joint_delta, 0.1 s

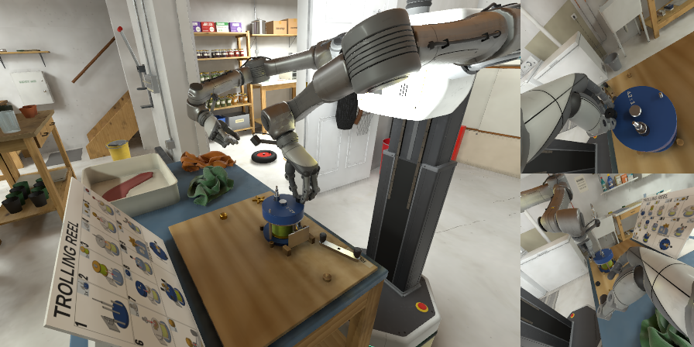R joints 54 66 -61 78 147 -81 -30, 537 -292 212, -71 41 -57, 50 87 0, 21, tips 15 24 122, 17 77 124, 7 47 80, -11 43 71. L joints 87 23 -98 108 97 -99 -154, 489 49 130, 0 1 -100, 25 -97 -1, 17, tips 16 -34 134, 26 -69 136, 6 -66 135, -12 -47 60. Torso joints 804. Base. Camera 852 558 498, -39 -82 -43, -89 44 -4

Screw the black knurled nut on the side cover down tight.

R499499500499499500499500t500500500i500500500m500500500r500501500 L485510528454567512588500t500499500i500500500m500500499r500500500 T501 B500500500
